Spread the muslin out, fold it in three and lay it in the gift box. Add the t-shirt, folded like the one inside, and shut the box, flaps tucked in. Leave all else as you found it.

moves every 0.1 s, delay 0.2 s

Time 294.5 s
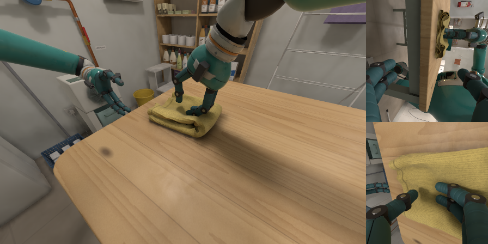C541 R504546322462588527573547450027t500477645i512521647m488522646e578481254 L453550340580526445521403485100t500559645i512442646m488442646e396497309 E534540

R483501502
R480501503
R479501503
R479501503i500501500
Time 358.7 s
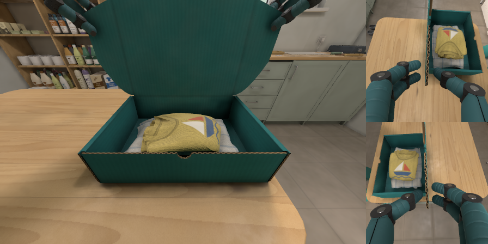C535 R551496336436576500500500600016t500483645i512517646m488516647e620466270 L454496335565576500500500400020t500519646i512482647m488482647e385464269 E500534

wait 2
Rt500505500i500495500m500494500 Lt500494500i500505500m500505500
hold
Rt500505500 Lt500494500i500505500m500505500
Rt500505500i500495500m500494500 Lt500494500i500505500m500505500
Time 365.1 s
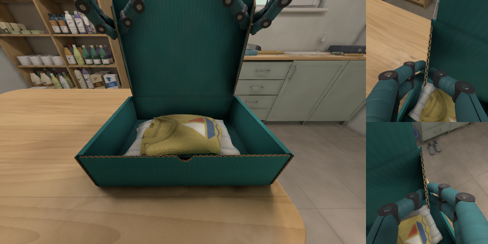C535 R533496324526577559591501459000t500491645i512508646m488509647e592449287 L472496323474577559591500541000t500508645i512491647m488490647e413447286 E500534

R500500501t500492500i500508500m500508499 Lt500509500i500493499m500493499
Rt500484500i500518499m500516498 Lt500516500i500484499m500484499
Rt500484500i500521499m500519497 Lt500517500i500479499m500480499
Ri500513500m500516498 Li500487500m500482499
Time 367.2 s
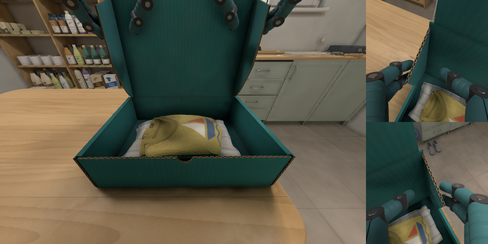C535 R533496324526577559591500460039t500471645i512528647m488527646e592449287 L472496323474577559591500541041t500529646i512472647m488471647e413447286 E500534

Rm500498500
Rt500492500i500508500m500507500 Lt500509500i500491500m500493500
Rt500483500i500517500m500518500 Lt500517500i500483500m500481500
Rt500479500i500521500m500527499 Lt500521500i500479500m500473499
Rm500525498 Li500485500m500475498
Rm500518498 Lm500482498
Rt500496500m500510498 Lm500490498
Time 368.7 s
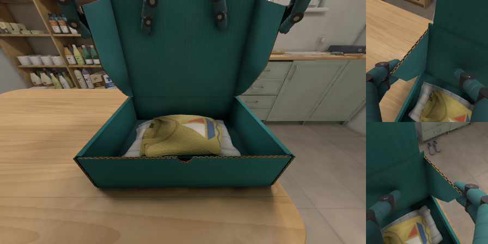C535 R533496324526577559591500459085t500450645i512549647m488556646e592449287 L472496323474577559591500541085t500551646i512450647m488447646e413447286 E500534

Rt500491500i500506500m500498500
hold
Rt500490500 Lm500503501
hold
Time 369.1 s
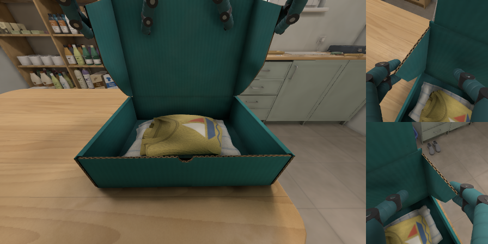C535 R533496324526577559591500459070t500459646i512542647m488550647e592449287 L472496323474577559591500541084t500551646i512450647m488451646e413447286 E500534

B496500500
B484500500
Rm500498500 Lm500502500 B468500501
Lm500501500 B455500501
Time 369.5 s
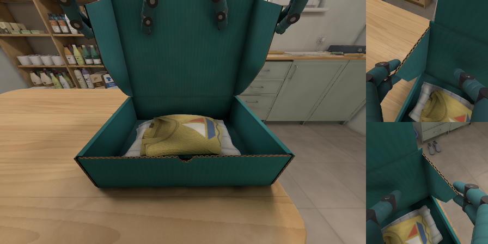C535 R533496324526577559591500460084t500449646i512550647m488551647e592449287 L472496323474577559591500541084t500551646i512450647m488451647e413447286 E500534

Lm500499500 B451500501
Rm500501500 Lm500498500 B456500500
Rm500501500 Lm500497500 B468500500
B484500500
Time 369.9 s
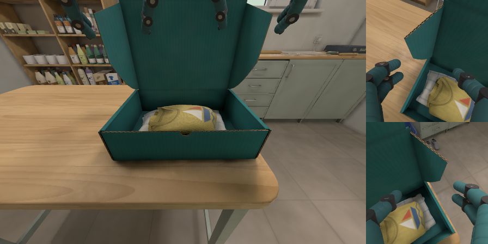C535 R533496324526577559591500459083t500449646i512550647m488549647e592449284 L472496323474577559591500541083t500551646i512450647m488453647e413447284 E500534

hold
hold
hold
hold
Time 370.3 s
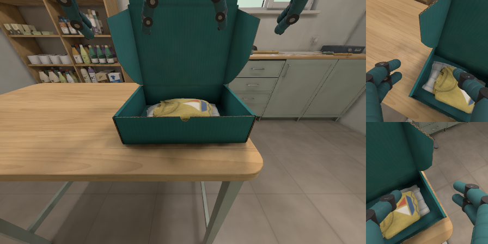C535 R533496324526576559591501460084t500449646i512550647m488550647e592449288 L472496323474576559591499541084t500551646i512450647m488450647e413447287 E500534

hold
hold
hold
R498496501500503503500t500502500i500498500m500498500e500492498 L497497501499500498500t500497500i500502500m500501500
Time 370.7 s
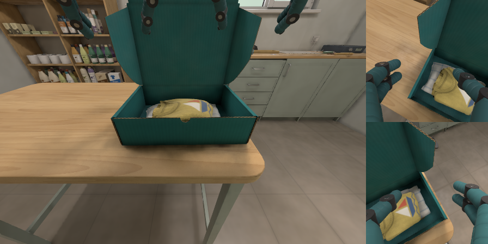C535 R533496324526577559591500460084t500449646i512550647m488550647e592449287 L472496323474577559591500541084t500551646i512450647m488450647e413447286 E500534

R496489501500505506500t500510500i500490500m500489500e499483496 L494492500499499495500t500489500i500511500m500510500e487490492
R494483502500508510500t500511500i500488500m500488500e499479495 L490487500498498491500t500488500i500512500m500511500e480484486
R492483504500510512500t500509500i500488500m500488500e498481496 L488487501496498489500i500512500m500511500e476489485
R491480505500511513500t500505500i500488500m500488500e496485497 L487485502496498488500t500495500i500512500m500512500
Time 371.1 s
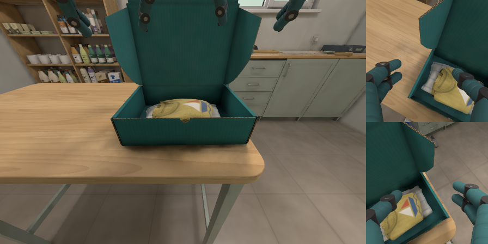C535 R532494325525578558590504456079t500452646i512548647m488547647e592445286 L471494323476578558591497541079t500548646i512453647m488452647e410445284 E500534

R490480506499512512500t500506500i500488500m500488500 L486486503496498488500t500493500i500510500m500511500
R490480506499512512500t500511500i500495500m500495500 L486486503495498488500t500491500i500505500m500505500
R490481506499512512500t500510500i500495500m500495500 L486487503495497488500t500495500i500504500m500505500
R490481507499512512500t500506500i500496500m500497500 L487487503495497488500t500495500
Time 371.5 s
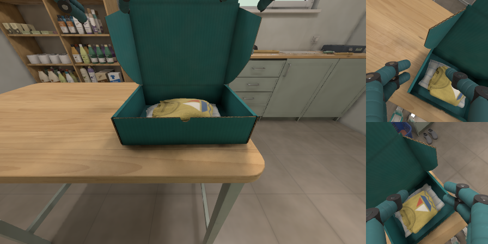C535 R529487326520581555581518444057t500461646i512535647m488534647e591439285 L467489324487583554588485544057t500539646i512466647m488464647e400441278 E500534

R489481508499512512500t500502499i500497499 L487487504494498488500t500497499i500504499m500505499
R488480508498512511500t500505499i500494499m500494499e490488499 L486488505494498488500t500498500i500501500m500501500
R488480509498513511500t500501500i500499500m500499500e488482497 L484489507494497488500t500499500
R487480509498513511500e487487499 L484489509494497488500m500499500
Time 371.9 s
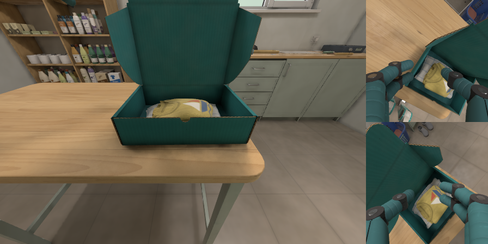C535 R524477330514586549562531428040t500471646i512528647m488528647e587437286 L461483325502589546582472550043t500531646i512471647m488471647e391442271 E500534

R487481510497513510500e484493502 L484490510493497487500
R487481512497513510500e483494502 L485490512493497487500
R486481513497513510500 L485490514493497487500
R485483514497513510500 L488489516492498486500
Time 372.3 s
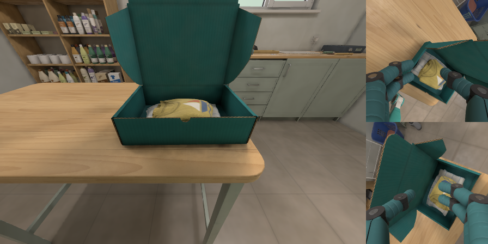C535 R518469334510590543541536416037t500472646i512526647m488526647e581431286 L454478329518591537574463556042t500530645i512471647m488471647e385443265 E500534

R486485515497512509500 L490490518491498486500
R487486517497511508500 L494491521491499486500
R488488519497510507500 L497491524491499486500
R488491522497508506500 L499492528491499486500
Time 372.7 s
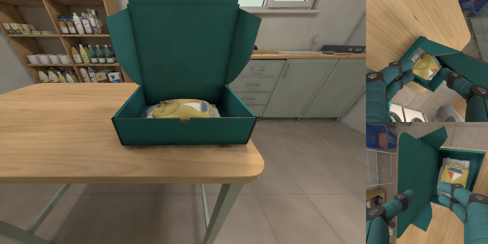C535 R512462340504593537518535408037t500472646i512527647m488527647e573429286 L449474335535590527563456564042t500530645i512471647m488471647e384445265 E500534

R489493522497507505500 L501492531491500487500
R492496517498505503500 L501494526493500490500
R496498511500503501500 L501496517496500494500
L500498507
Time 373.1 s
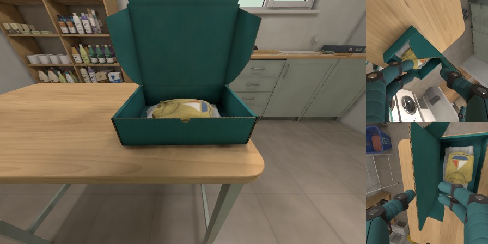C535 R506457349500595531503531405038t500472646i512527647m488527647e560428287 L449470347553583515553454571042t500530645i512471647m488471647e392448274 E500534

R500499501
R500500500500500501500
hold
R500501500500500500500
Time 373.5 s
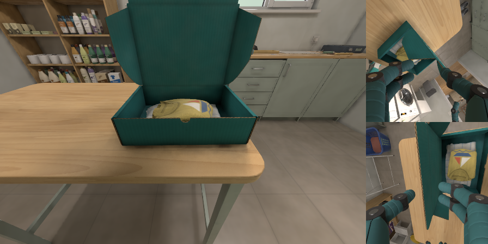C535 R505457352500595531500531405038t500472646i512527647m488527647e556428287 L449469351558581511551453572042t500530645i512471647m488471647e397448277 E500534

R500500500
R500502502t500505500i500495500m500495500
R500505505499499500500
R500511509499498500500t500505500i500495500m500494500
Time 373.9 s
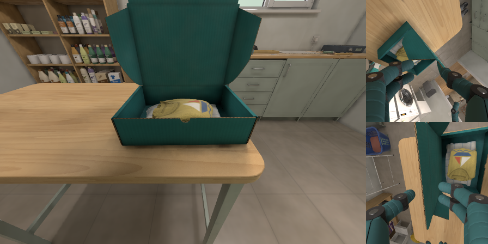C535 R505457352500595531500531405038t500472646i512527647m488527647e556428287 L449469351558581512551453573042t500530645i512471647m488471647e396448277 E500534

R499515511499498500500t500505500i500495500m500494500
R499518511499499500500t500503499i500498499m500498499
R500520508499499500500t500507498i500495499m500495499
R500518505499499500500t500502500i500498500m500498500
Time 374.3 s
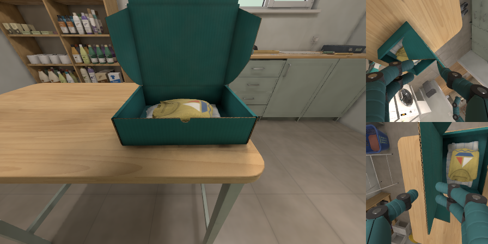C535 R505460355499595530501530405028t500477646i512522647m488521647e554431288 L449469351558581512551453573042t500530645i512471647m488471647e396448277 E500534

R500512503499500500500t500505499i500496499m500496499
R500507502t500499501i500500501m500501501
hold
hold
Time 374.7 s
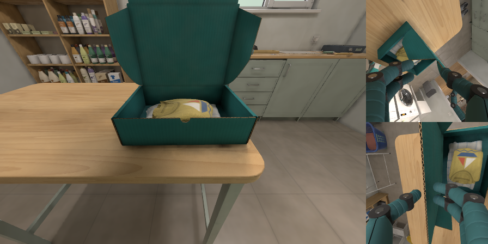C535 R505468358499596528502528404018t500482645i512518646m488517646e554434289 L449469351558581512551453573042t500530645i512471647m488471647e396448277 E500534

hold
Rt500504500i500495500m500495500
Ri500494500m500494500
Rt500505500
Rt500505500i500494499m500494499
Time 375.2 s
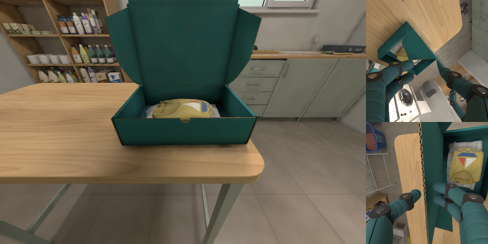C535 R505469358499596528502528404018t500482645i512518647m488518647e554435289 L449469351558581512551453573042t500530645i512471647m488471647e396448277 E500534

Rt500505500i500494499m500494499
Rt500505500i500494500m500494500
Rt500505500m500495500
Rt500499500i500498500m500498500
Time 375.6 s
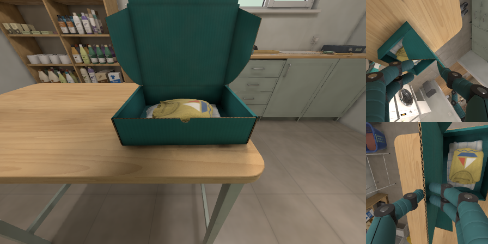C535 R505469358499596528502528404005t500488645i512510646m488510647e554435289 L449469351558581512551453573042t500530645i512471647m488471647e396448277 E500534

Rt500503498m500498498
Rt500507497i500496498m500496498
Rt500510496i500495497m500495497
Ri500495497
Ri500494497m500494497
hold
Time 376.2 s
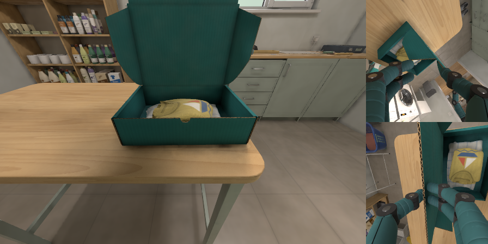C535 R505469358499596528502528404000t500491645i512508646m488508646e554435289 L449469351558581512551453573042t500530645i512471647m488471647e396448277 E500534

hold
R500500496502500500500
R500501493505500500500
R501502489508500500500
R501503487511500500500
R501504487512501500500
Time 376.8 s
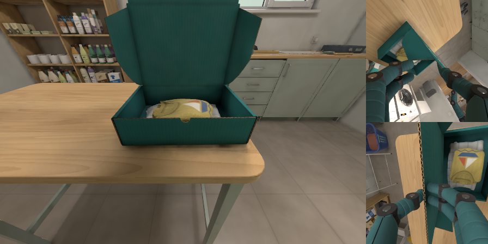C535 R505469356499595531502531405000t500491645i512508646m488508646e558435289 L449469351558581512551453573042t500530645i512471647m488471647e396448277 E500534

R501505489513501500500
R501507492513500500500
R501508494512500500500
R501510496512500500500
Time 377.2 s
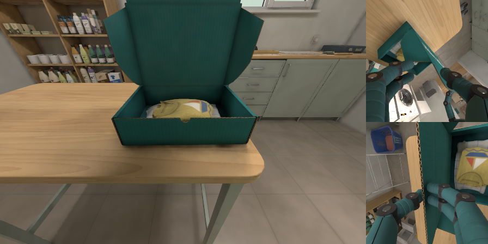C535 R505470352499589545502545411000t500491645i512507646m488507646e570435289 L449469351558581512551453573042t500530645i512471647m488471647e396448277 E500534

R501512499512500500500i500496499m500496500
R501514501512500500500
R501515503512501500500t500511495i500499500m500499501
R501514504509501500500
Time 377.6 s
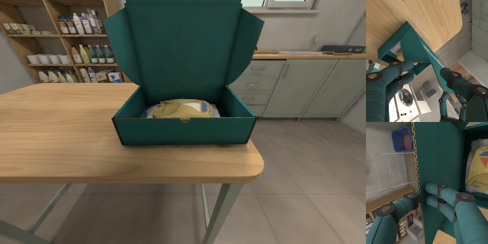C535 R505471349498577564502564423000t500488646i512505645m488505644e576436288 L449469351558581512551453573042t500530645i512471647m488471647e397449277 E500534

R501512504505500499500
R501511504
R501511504
hold
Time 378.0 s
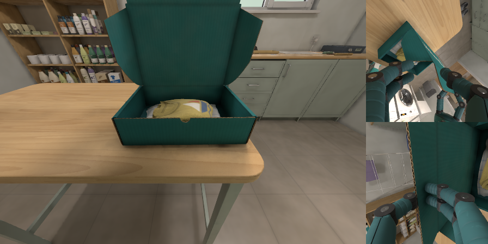C535 R505473349498567574501575433001t500487646i512505644m488505645e579437289 L449469351558581512551453573042t500530645i512471647m488471647e396449278 E500534

Ri500497500m500496499
Rt500514495i500495499m500495498
R501508502501500500500t500520491i500491496m500490495
R501505501502501500500t500523490i500490496m500489495
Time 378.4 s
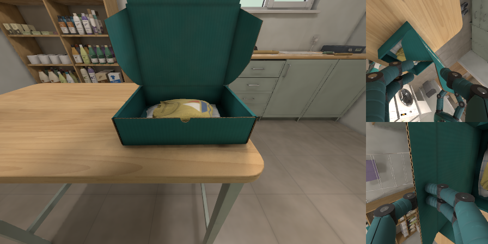C535 R505474350498566575501575434001t500487646i512504645m488505645e579437289 L449469351558581512551453573042t500530645i512471647m488471647e396449278 E500534

R501503501504501499500i500490495
R501502501507500499500i500489495
R501502501508500500500m500488494
R501503502509501500500
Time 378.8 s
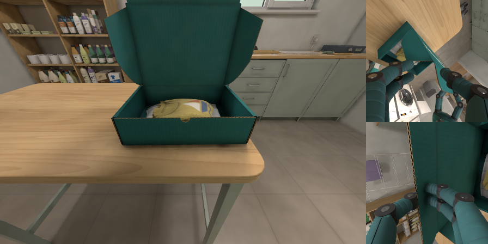C535 R505473349498563578501578437000t500488646i512505645m488505645e579437288 L449469351558581512551453573042t500530645i512471647m488471647e396448277 E500534

R501504502509501500500
R500504501509500500500t500520490i500486494
R501504502509500500500
R501504503509500500500
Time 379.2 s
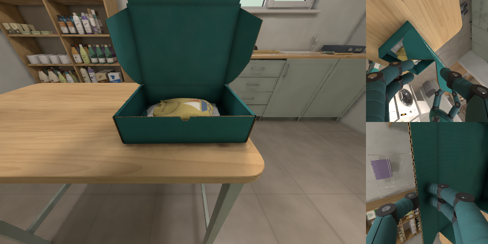C535 R505474348498554584501584446000t500489646i512506645m488506646e580439289 L449468351558581512551453572042t500530645i512471647m488471647e396448277 E500534

R501504503510501500500
R500504503509501500500
R500503503507500500500
R500502502505500500500
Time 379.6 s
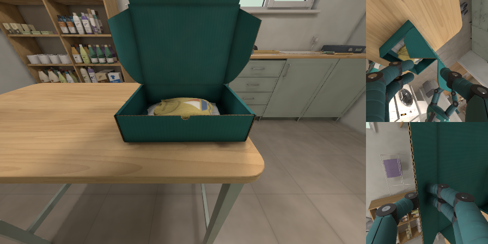C535 R505475349498543590501590457000t500489646i512506645m488506646e580441289 L449468351558581512551453572042t500530645i512471647m488471647e396448277 E500534

hold
hold
hold
hold
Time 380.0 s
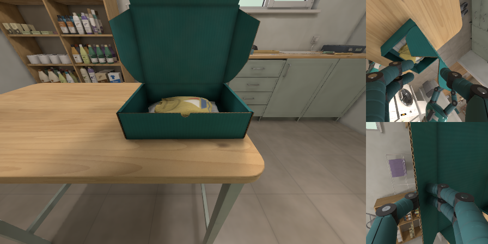C535 R505476349498539592500592461000t500489646i512506646m488506646e580442290 L449469351558581512551453572042t500530645i512471647m488471647e396448277 E500534

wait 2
R500501501
R500502503
R500503505
R500505508e499501501
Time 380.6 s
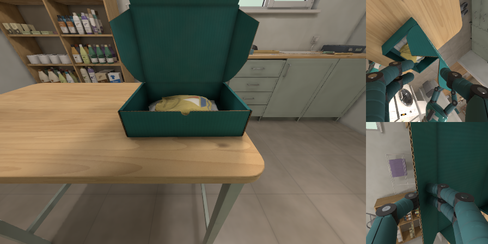C535 R505476350498539592500592461000t500489646i512506646m488506646e580443290 L449469351558581512551453572042t500530645i512471647m488471647e396448277 E500534

R500507511
R500508512
R500510512
R500511513
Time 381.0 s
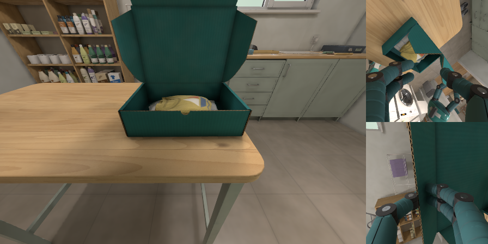C535 R505476353498538593500593462000t500489646i512505645m488505645e580443290 L449469351558581512551453573042t500530645i512471647m488471647e396448277 E500534

R500511513
R500511512
R500512511
R500511509
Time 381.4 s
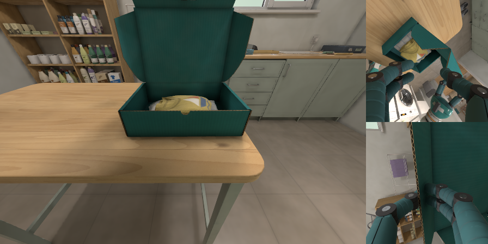C535 R505478358498537593500593463000t500489646i512503645m488504645e579445291 L449469351558581512551453573042t500530645i512471647m488471647e396448277 E500534

R500508506
R500506503
hold
L500500501
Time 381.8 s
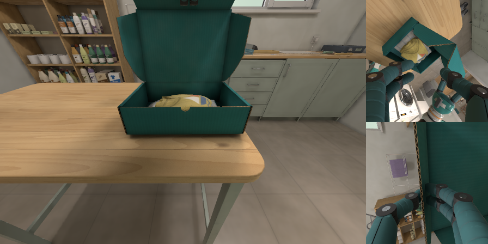C535 R505480361498537593500593463000t500489646i512504645m488504645e578446291 L449468351558581512551453573042t500530645i512471647m488471647e396448277 E500534

Ri500488493m500490495
hold
R500506499500500500500
R500507496501500500500
R500508494502500500500
R500510493502500499500
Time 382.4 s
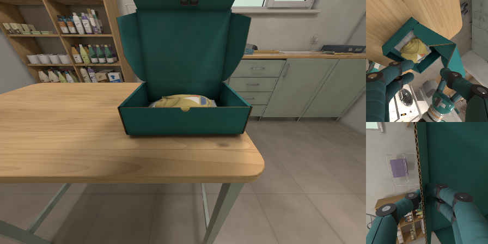C535 R505480361498536593500593464000t500489646i512504645m488504645e578447291 L449468351558581512551453573042t500530645i512471647m488471647e396448277 E500534

R500512493502500499500
R500514494503500500500
R500515496503500500500
R500514498502500500500
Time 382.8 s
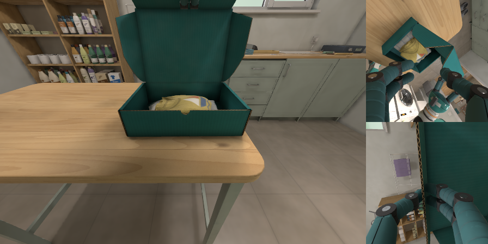C535 R505482358498532595500595468000t500490645i512504645m488504645e579448292 L449468351558581512551453572042t500530645i512471647m488471647e396448278 E500534

R500512499501500500500e499503501
R500510499t500518491i500486492
R500507500
hold
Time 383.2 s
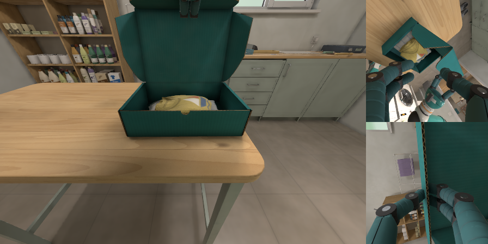C535 R505485357498527596500596473000t500490645i512504645m488505645e578451292 L449468351558581512551453573042t500530645i512471647m488471647e396448277 E500534

hold
R500508502
R500510503
R500511504
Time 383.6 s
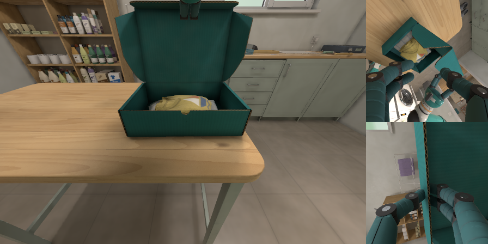C535 R505486357498527596500596473000t500490645i512505645m488505645e578450292 L449468351558581512551453572042t500530645i512471647m488471647e396448277 E500534

R500512504
R500512503t500517493i500484492m500487494
R500511503
R500509503
